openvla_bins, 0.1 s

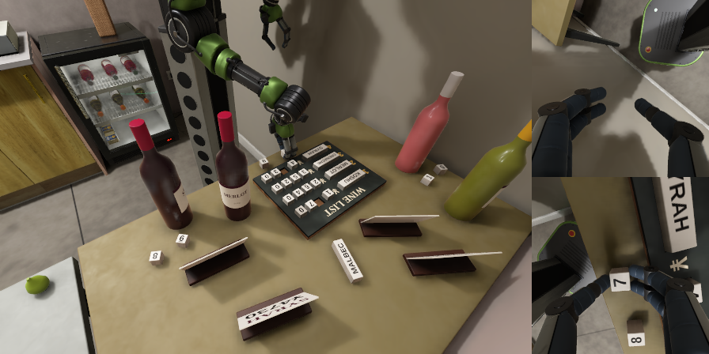R 68 -90 851, 13 65 75, 43 65 -63, 22, tips 0 -20 146, 12 19 147, -12 19 147. L 54 -557 1026, 30 75 58, -87 -4 50, 36, tips 0 27 145, 12 -26 146, -12 -26 146. Base. Camera 1389, -1 -70 -72

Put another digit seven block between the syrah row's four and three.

127 128 128 126 118 117 12 128 131 127 128 126 128 128 126 128 128 128 128 128 128 128 72 128 128 128 128 128 128 128 128 128 128 128 128
